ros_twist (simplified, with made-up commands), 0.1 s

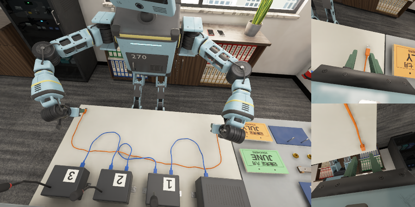R 414 -383 67, -65 3 -76, -4 -100 0, 36. L 443 443 65, -65 3 -76, 4 100 1, 36. Base. Camera 910 99 789, -64 -2 -77, -8 100 3

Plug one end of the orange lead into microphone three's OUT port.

right_twist: {linear: {x: 0.000, y: 0.000, z: 0.000}, angular: {x: 0.00, y: 0.00, z: 0.00}}
right_gripper: {position: 0.036}
left_twist: {linear: {x: 0.000, y: 0.000, z: 0.000}, angular: {x: 0.00, y: 0.00, z: 0.00}}
left_gripper: {position: 0.036}
cmd_vel: {linear: {x: 0.000, y: 0.000}, angular: {z: 0.00}}
